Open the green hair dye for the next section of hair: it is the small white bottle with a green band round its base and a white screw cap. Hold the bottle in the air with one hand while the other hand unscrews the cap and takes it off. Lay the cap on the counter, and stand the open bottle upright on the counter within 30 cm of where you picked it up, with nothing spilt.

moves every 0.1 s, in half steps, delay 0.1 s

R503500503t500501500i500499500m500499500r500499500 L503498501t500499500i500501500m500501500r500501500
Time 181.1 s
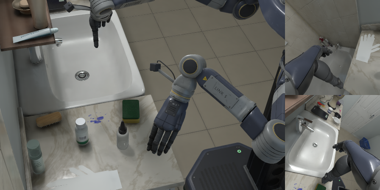C546 R462755574496600495493504600096t515488623i521606624m504606625r487607622l472604602e527715597 L516765469490599504546501589096t515512623i521394624m504394625r487393622l472396602e590734440

R502504499500490500500t500509501i500491501m500491500r500491500l500493504 L501498508498506501500t500491501i500509501m500509500r500509500l500507504e502492499
R500512494500474500500t500512501i500487501m500488500r500488500l500491505 L499496517495518504500t500488501i500513501m500512500r500512500l500509505e510476499
R496520489499466503500t500513501i500487501m500488500r500488500l501491504 L497496524493524504500t500485501i500514501m500512500r500512500l501509504e512476498
R495524485499464503500t500506500i500495500m500495500r500495500l501496502 L498496526491526505500t500487500i500512500m500512500r500512500l501510504
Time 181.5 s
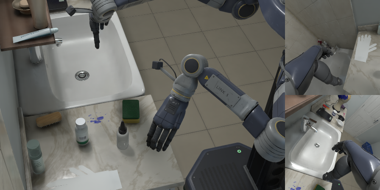C546 R461758572496600495477504597079t515500624i521593626m504595625r488595622l472596607e527714601 L515765471489599503555504583078t515500624i521408626m504405625r487405622l472404607e592730439

R494528483499462503500t500504500i500497500m500495500r500495500l500498501 L497494524492526507500t500488500i500511500m500512500r500512500l500508502
R493530479499462503500t500506500i500498500m500498500r500497500l500497501 L497494524494526506500t500494500i500504500m500511500r500511500l500509502
R493534477497464505500t500514500i500493500m500496500 L497496524493526504500t500495500i500505500m500505500r500505500
R493534477496464506500t500499500i500499500m500499500 L497496522493526504500t500496500i500503500m500501500r500503500l500504500
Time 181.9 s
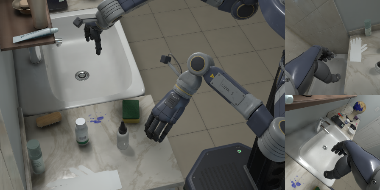C546 R459765567496600493451504587066t515508624i521588626m504590625r488590622l473592608e526715607 L514764476485599499570511570056t515489624i521417626m504418625r488418622l472415609e593731439

R493534477496464506500t500496500i500502500e498506526 L499496523493526504500t501482498i500510499m500503499
R493536477494464506500t500493500e497508524 L499496523493524504500t500496500i500503500m500502500
R493536477492464509500e497514528 L497496524492524507500t500504500i500498500m500501500e499518496
R491536478492464509500e495518531 L497496524492526507500e506520498
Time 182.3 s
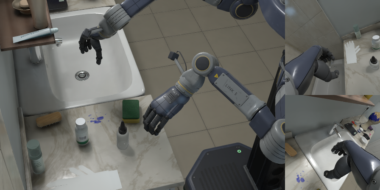C546 R457773561493599487429504570070t515504625i521590626m504590625r488590622l473591608e525717614 L513763481481598497582518555045t515482624i521422625m504420625r488419622l472417609e594733438

R491534478490466509500 L497496524493526504500
R493536479488466508500 L497496524493526504500
R491536480486466509500 L497496524494526506500
R491534480482468510500 L499496523494526506500
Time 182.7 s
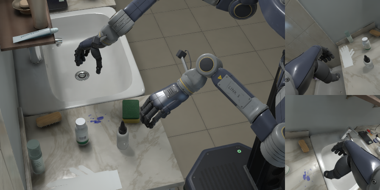C546 R454781556492597477413504548070t515504625i521590626m504590625r488590622l473591608e525722621 L512763486476597495590524537052t515487624i521420625m504420625r488419622l472417609e596735437

R491534480480470511500 L499496523493526504500
R491536480478470509500e501534535 L497496524493526504500
R491538478475472508500e500542532 L497496522493524504500e506504498
R491538480475474508500 L497496522494524506500e508500498
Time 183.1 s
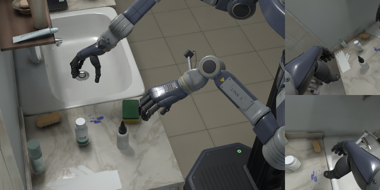C546 R452789550493591460404504527070t515504625i521590626m504590625r488590622l473591608e525730629 L511762491472596495594528517052t515487624i521420625m504420625r488419622l472417609e597737436

R491536480473478509500 L497496522492526507500e506506498
R491536478469480508500 L499496523491526505500
R491536478468480504500 L499496523493526504500
R493538477468482504500 L499496521493526504500
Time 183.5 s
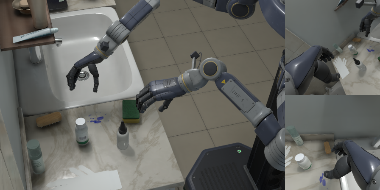C546 R450797544497580441400503509070t515504625i521590626m504590625r488590622l473591608e526743634 L509762496468594495595532497052t515487624i521420625m504420625r488419622l472417609e599738436

R494536475466486505500 L497496522494526506500
R494536475463488503500 L499496521494526506500
R496534474463490502500 L499496521493524504500
R499530471463492502500 L499496521493524504500e500498500
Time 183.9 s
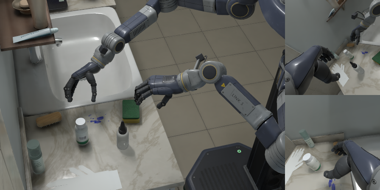C546 R448804537502562421400502499070t515504625i521590626m504590625r488590622l473591608e528763634 L508761500463593497591535477052t515487624i521420625m504420625r488419622l472417609e599740435

R501526470463494502500 L497496522493526504500
R502524472465496501500 L498496520493526504500
R503522476465498501500 L499496521494526506500
R504520480463498502500 L499496521494526506500
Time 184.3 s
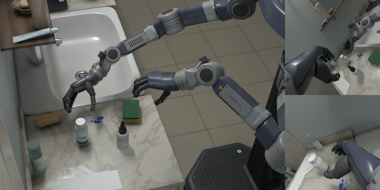C546 R448808531505538408400501495070t515504625i521590626m504590625r488590622l473591608e536785624 L507760505459591499583536458052t515487624i521420625m504420625r488419622l472417609e599741435

R505514488471500501500 L499498515495518504500
L501498508
L501498504498502501500
L503498503
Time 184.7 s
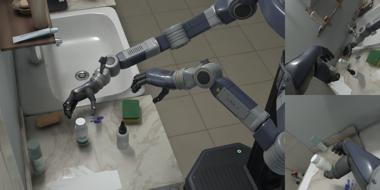C546 R448810529505526404400500495070t515504625i521590626m504590625r488590622l473591608e540792617 L507760507458591500578536450052t515487624i521420625m504420625r488419622l472417609e598741436

hold
hold
hold
R504496501
hold
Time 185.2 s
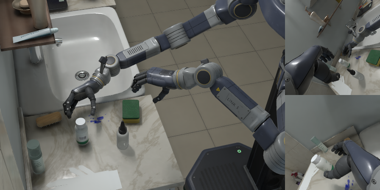C546 R448810529505526404400500495070t515504625i521590626m504590625r488590622l473591608e540792618 L507760507458591500578536450052t515487624i521420625m504420625r488419622l472417609e598741436

R504496501 L505498503
hold
L503500501
R501500497i500501500r500498500l500499501
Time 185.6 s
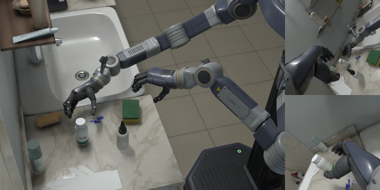C546 R448810529505526404400500495070t515504625i521590626m504590625r488590622l473591608e540792618 L507760507458591500578536450052t515487624i521420625m504420625r488419622l472417609e599741436

R503504482t500507500i500498500m500498500
R505508465t500501500r500499500
R506512454t500509500i500496500m500497500
R507512451t500498500i500499500m500499500
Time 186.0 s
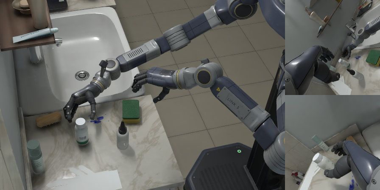C546 R449812522505526404400500495064t515508625i521588626m504588625r488589622l472590609e539792612 L507760507458591500578536450052t515487624i521420625m504420625r488419622l472417609e599741436

R507512456
R505510465i500501500m500501500 L503498501
R504506473
R505504482
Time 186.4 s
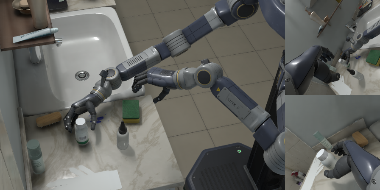C546 R449814513505526404400500495066t515506625i521588626m504588625r488589622l472590609e539791605 L507760507458591500578536450052t515487624i521420625m504420625r488419622l472417609e599741436

R503502491
hold
hold
hold
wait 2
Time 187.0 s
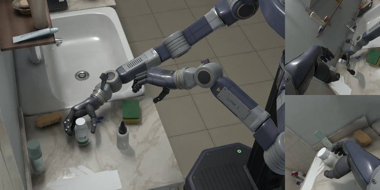C546 R449815512505526404400500495067t515506625i521588626m504588625r488589622l472590609e539791603 L507760507458591500578536450052t515487624i521420625m504420625r488419622l472417609e599741436

R501496504
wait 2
R503498503m500499500r500499500l500499500
Rt500504500i500496500m500495500r500495500l500495500
Rl500495500
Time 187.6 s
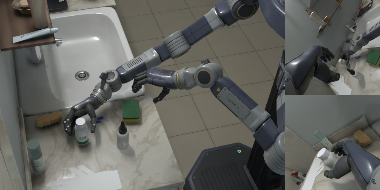C546 R449815512505526404400500495065t515507625i521587626m504587625r488587622l473588609e539791603 L507760507458591500578536450052t515487624i521420625m504420625r488419622l472417609e599741436

Rt500504500i500496500m500495500r500495500l500495500
Rt500504500i500496500m500495500r500495500l500494500
Rt500504500i500496500m500495500r500495500l500494500
Ri500495500m500495500r500495500l500495500
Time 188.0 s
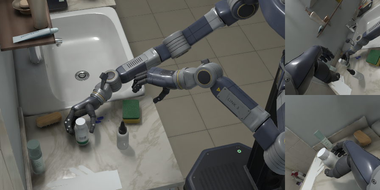C546 R449815512505526404400500495053t515512625i521581626m504580625r488580622l473580609e539791603 L507760507458591500578536450052t515487624i521420625m504420625r488419622l472417609e599741436

Rt500504500i500495500m500495500r500495500l500494500
Rt500504500i500495500m500495500r500495500l500494500
Rt500504500i500494500m500495500r500495500l500495500
Rt500504500i500494500m500495500r500495500l500495500
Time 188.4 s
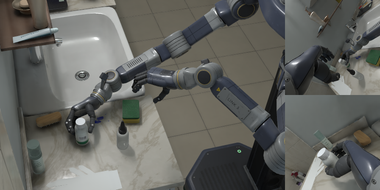C546 R449815512505526404400500495043t515516625i521575626m504574626r488574622l472573609e539791603 L507760507458591500578536450052t515487624i521420625m504420625r488419622l472417609e599741436

Rt500500499i500494500m500499500r500495500l500495500
Ri500494500m500501500r500500499l500495500
Rt500510499i500496499m500498499r500499500l500498500
Rt501524496i500491497m500494498r500498499
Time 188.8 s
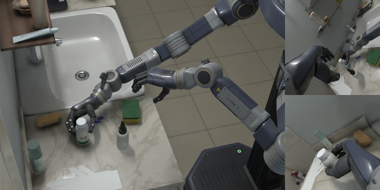C546 R449815512505526404400500495042t515515624i521570626m504573625r488572621l472568609e539791603 L507760507458591500578536450052t515487624i521420625m504420625r488419622l472417609e599741436

Rt503535491i499485495m500490497r500497499
Rt503534490i499483495r500495499
Ri499481495m500489497r500496499l500499500 L497502511498508501500
Ri500481495 L491506524494522500500
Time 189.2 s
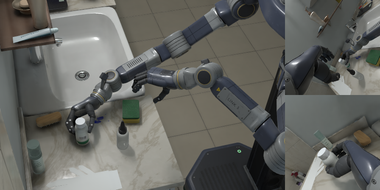C546 R449814512505526404400500495038t516519624i520571625m504572625r487572621l472568609e539791603 L507760508458591500577536448052t515487624i521420625m504420625r488419622l472417609e598742436

R503490501e494494506 L486510534491530499500e470498512
R503476501t502533490e490490516 L485512537489532497500
R504456507e490488526 L486512536489534497500
R513444513e490486541 L488510535489534499500
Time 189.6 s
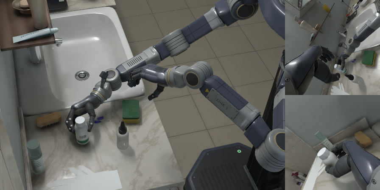C546 R449810513505526404400500495038t516519624i521571625m504572625r487572621l472567609e538790607 L503763515460592503563530428052t515487624i521420625m504420625r488419622l472417609e591742439

R529442526500496506500e495490563 L488510535489532499500
R548448543504490513500e507498580 L486512536489532499500
R562456556506486517500e521506586 L486512536489532499500
R573462563506484519500e533510584 L486514536489532499500
